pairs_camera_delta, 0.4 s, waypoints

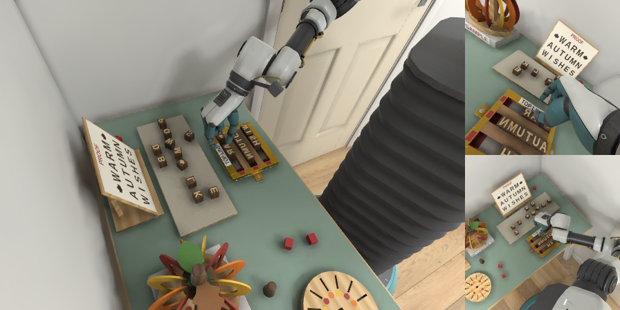R -28 -33 715, 0 72 69, -84 37 -39, 13, tips 15 26 124, 15 67 125, 7 43 72, -10 40 64, -22 40 57. Base. Camera 597, 8 -63 -78

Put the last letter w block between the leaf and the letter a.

position x=-112 y=-19 z=+0 rotation rx=+7.2 ry=-19.0 rz=-16.1 grip=-1 thumb thumb_x=+0 thumb_y=+0 thumb_z=+0 index index_x=+0 index_y=+0 index_z=+0 middle middle_x=-1 middle_y=+1 middle_z=+2 ring ring_x=+0 ring_y=+1 ring_z=+2 little little_x=+1 little_y=+0 little_z=+3 | base forward=+0 left=+0 turn_left=+0.0
